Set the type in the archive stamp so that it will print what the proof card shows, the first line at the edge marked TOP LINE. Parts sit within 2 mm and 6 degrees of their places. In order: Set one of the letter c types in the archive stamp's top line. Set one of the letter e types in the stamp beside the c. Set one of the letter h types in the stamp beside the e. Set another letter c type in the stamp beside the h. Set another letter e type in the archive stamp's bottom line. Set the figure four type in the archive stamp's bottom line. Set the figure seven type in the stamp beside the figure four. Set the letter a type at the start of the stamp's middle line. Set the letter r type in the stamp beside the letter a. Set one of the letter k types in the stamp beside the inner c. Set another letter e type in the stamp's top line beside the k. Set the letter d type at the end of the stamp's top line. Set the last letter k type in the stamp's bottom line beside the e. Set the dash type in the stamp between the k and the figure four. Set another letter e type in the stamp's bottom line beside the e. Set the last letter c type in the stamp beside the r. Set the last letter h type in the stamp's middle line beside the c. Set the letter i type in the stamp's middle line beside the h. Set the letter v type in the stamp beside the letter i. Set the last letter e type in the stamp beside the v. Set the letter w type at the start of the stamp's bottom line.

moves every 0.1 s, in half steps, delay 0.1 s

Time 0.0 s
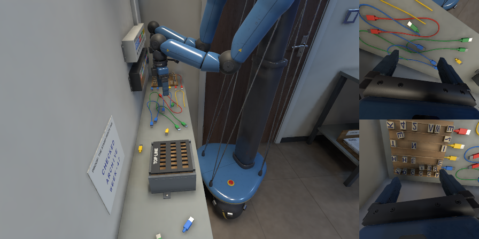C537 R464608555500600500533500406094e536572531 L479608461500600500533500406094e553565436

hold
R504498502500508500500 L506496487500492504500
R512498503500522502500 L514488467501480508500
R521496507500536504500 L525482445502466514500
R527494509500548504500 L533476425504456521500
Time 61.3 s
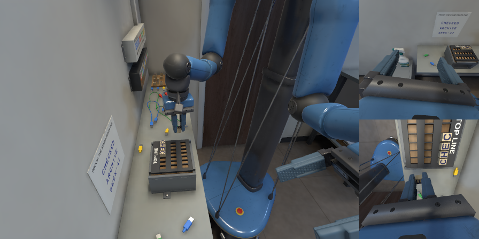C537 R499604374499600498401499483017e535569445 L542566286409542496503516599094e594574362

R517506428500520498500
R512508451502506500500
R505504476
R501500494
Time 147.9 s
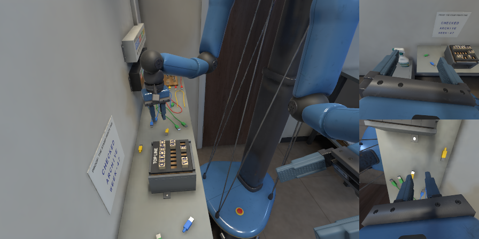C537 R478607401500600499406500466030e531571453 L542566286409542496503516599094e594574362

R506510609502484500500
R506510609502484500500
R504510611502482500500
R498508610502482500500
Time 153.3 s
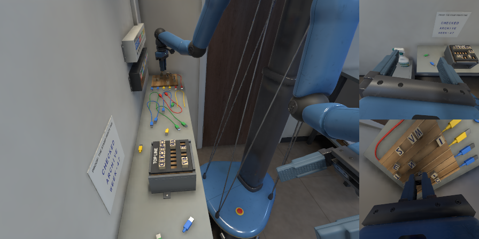C537 R472618557499600500457500410017e525567500 L542566286409542496503516599094e594574362

R505494387500518498500
R505494389500518500500
R507492389498518500500
R507490389498516500500
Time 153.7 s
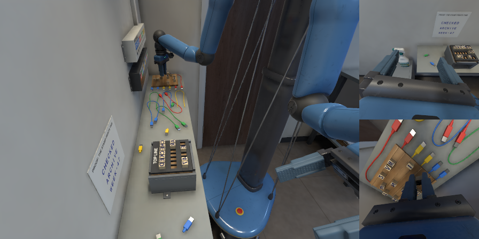C537 R474616532500600501445501417017e534572485 L542566286409542496503516599094e594574362

R507492387498516500500
R505492387498518500500
R505492389498518502500
R505492389498518502500
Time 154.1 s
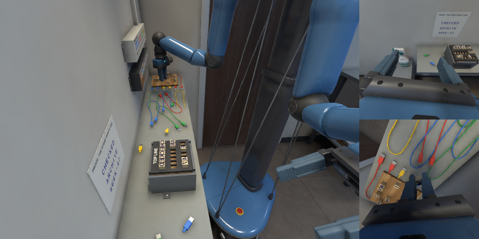C537 R475614507500600501434501425017e544574475 L542566286409542496503516599094e594574362

R505492387498518500500
R505492387498518500500
R505492389498516500500
R505492389498516500500
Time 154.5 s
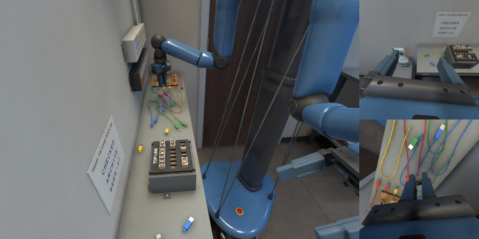C537 R476612483500600501425500434017e552574472 L542566286409542496503516599094e594574362

R505494387498518500500
R505494387498518500500
R505494387498518502500
R507496387498518502500
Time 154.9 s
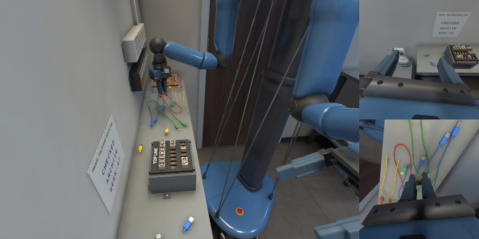C537 R478610458500600501417500445017e553574473 L542566286409542496503516599094e594574362

R511500388498518500500
R519500388498518500500
R525500389498516500500
R531498392498516500500
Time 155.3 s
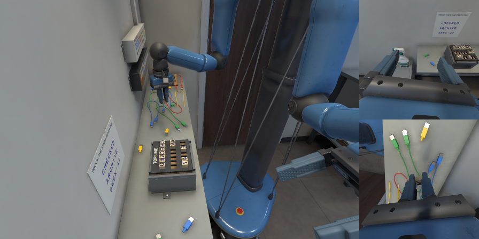C537 R481610434500600501410500456017e549574472 L542566286409542496503516599094e594574362

R534496393498518502500
R537494391496518501500
R537492391496518501500
R533486392496518501500
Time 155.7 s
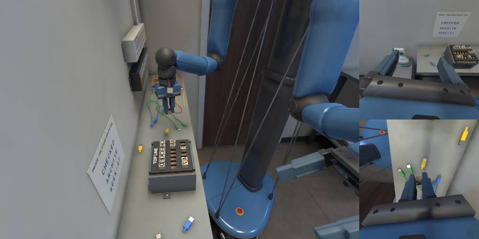C537 R489609410499600499405498469017e544574466 L542566286409542496503516599094e594574362

R529480392496518499500
R525480389498518498500
R523482390498516498500
R523488390498516498500
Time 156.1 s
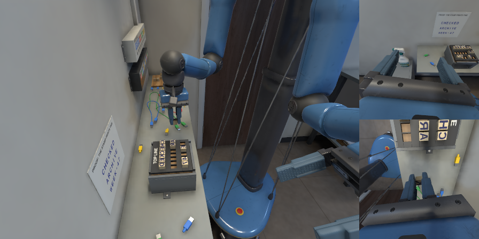C537 R495605387499600499402498482017e537572454 L542566286409542496503516599094e594574362

R523496390500516498500
R523500397500514500500
R521502408500512500500
R515504429
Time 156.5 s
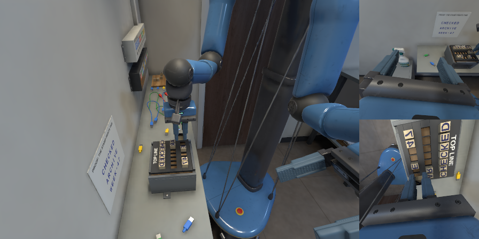C537 R500604364499600500400499493017e533565436 L542566286409542496503516599094e594574362

R510506451
R505506475500500500500
hold
hold
